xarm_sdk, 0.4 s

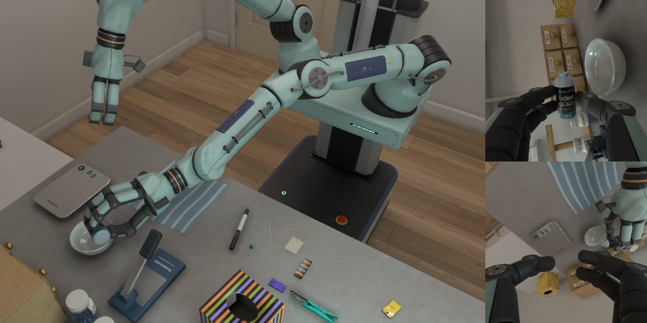R 817 -335 233, 42 -6 -91, 54 82 20, 34, tips 0 -29 159, 15 28 160, -15 27 160. L 983 -188 102, 93 -34 -14, -11 11 -99, 29, tips 0 25 176, 15 -26 178, -15 -26 178. Camera 1286 394 843, -60 -40 -69, -56 83 0
right.set_servo_cartesian([817.4, -334.8, 233.5, 167.7, 22.1, 141.6])
right.set_gripper_position(192)
right.move_thumb(0.0, -29.2, 158.8)
right.move_index(15.2, 28.1, 160.4)
right.move_middle(-15.2, 27.3, 160.0)
left.set_servo_cartesian([983.2, -187.6, 101.7, -98.1, 3.8, -110.8])
left.set_gripper_position(160)
left.move_thumb(0.0, 25.4, 176.4)
left.move_index(15.2, -26.0, 177.6)
left.move_middle(-15.2, -25.6, 178.0)

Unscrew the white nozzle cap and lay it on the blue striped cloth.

right.set_servo_cartesian([817.4, -334.8, 233.4, 167.7, 22.1, 141.6])
right.move_thumb(0.0, -29.5, 159.1)
right.move_index(15.2, 28.2, 159.7)
right.move_middle(-15.2, 27.4, 159.9)
left.set_servo_cartesian([982.4, -188.9, 100.5, -97.8, 7.8, -110.7])
left.set_gripper_position(78)
left.move_thumb(0.0, 1.5, 166.5)
left.move_index(15.2, -9.1, 172.4)
left.move_middle(-15.2, -5.8, 171.2)
